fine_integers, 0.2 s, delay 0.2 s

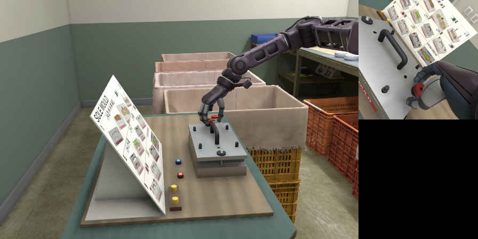R 510 -306 98, 1 0 -100, 82 58 1, 36, tips 13 15 105, 20 63 106, 6 65 106, -8 34 55, -18 33 50. Base. Camera 367 758 483, 22 -91 -34, -97 -23 -2
51005,-30623,9776,14418,27813,51,3601,1289,1532,10491,1977,6266,10574,576,6521,10593,-835,3417,5494,-1824,3305,4953,0,0,0

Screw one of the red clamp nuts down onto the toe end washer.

53396,-30667,9618,14436,27839,32,3390,1263,1591,10458,1940,6209,10500,483,6220,10494,-836,3418,5507,-1808,3306,4957,4,0,-1
